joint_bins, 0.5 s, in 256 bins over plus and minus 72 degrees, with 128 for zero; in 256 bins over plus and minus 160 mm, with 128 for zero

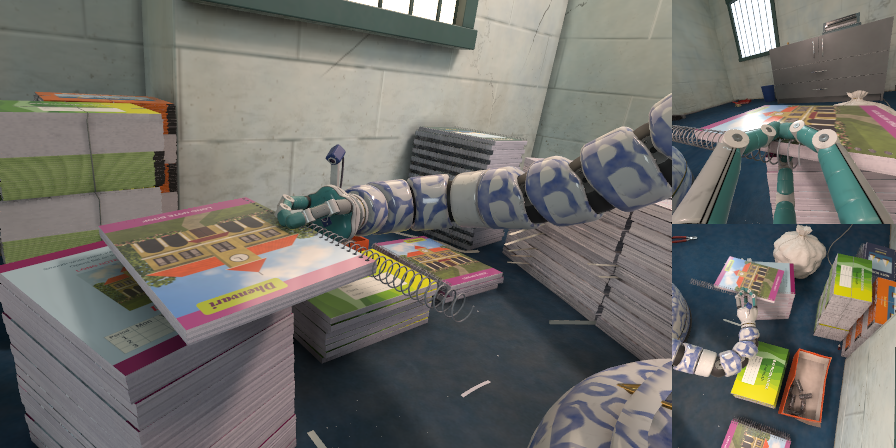R joints 4 9 -6 11 82 -36 21, 565 210 298, -38 92 14, 70 38 -60, 7, tips 0 -10 147, 5 -2 143, -16 12 147. Torso joints 53. Camera 140 490 480, 73 -61 -33, -61 -78 9

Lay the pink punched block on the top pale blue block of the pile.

127 129 129 125 127 127 120 38 128 128 128 128 128 128 128 128 128 128
